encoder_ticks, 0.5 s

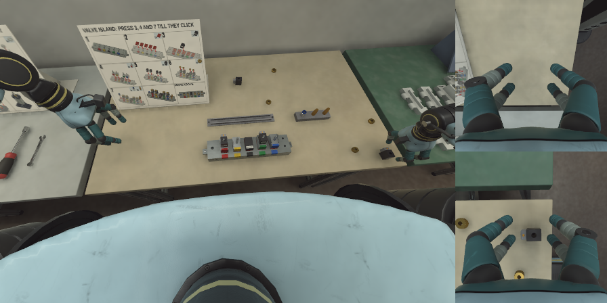R joints 97 110 -116 100 -123 70 2, 281 -665 60, -1 -43 -90, -100 1 0, 55, tips 19 -36 131, 19 36 131, -19 36 131, -19 -35 131. L joints 104 86 -105 119 101 -82 30, 388 321 165, 0 -22 -98, -100 2 0, 58, tips 19 37 131, 19 -37 131, -19 -36 131, -19 37 131. Torso joints 715. Base. Camera 110 -6 571, 39 -4 -92, -9 -100 0
3147,3298,725,3188,649,2840,2067,55,19,-36,131,19,36,131,-19,36,131,-19,-35,131,3236,3031,851,3401,3197,1113,2393,58,19,37,131,19,-37,131,-19,-36,131,-19,37,131,715,0,0,2048

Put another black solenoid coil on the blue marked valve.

3152,3275,662,3155,639,2775,2087,55,19,-36,131,19,36,131,-19,36,131,-19,-36,131,3236,3031,851,3402,3196,1113,2394,58,19,37,131,19,-37,131,-19,-36,131,-19,37,131,715,0,0,2048
